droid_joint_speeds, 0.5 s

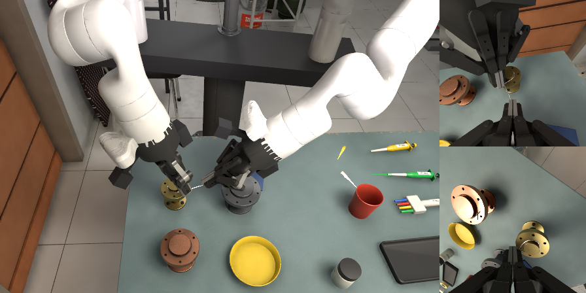R joints 19 63 15 44 -35 69 -48, 729 -50 832, 5 35 -94, -72 -64 -27, 0. L joints -11 70 -50 68 6 37 79, 699 7 821, 13 -69 -71, -99 -7 -11, 0. Camera 1079 20 1331, -68 -1 -74, -8 99 6

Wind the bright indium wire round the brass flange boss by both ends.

[0.02, 0.07, 0.03, -0.18, 0.07, 0.14, -0.01, 1.00, 0.41, -0.42, 0.49, 0.61, -0.19, -0.88, -0.75, 1.00]
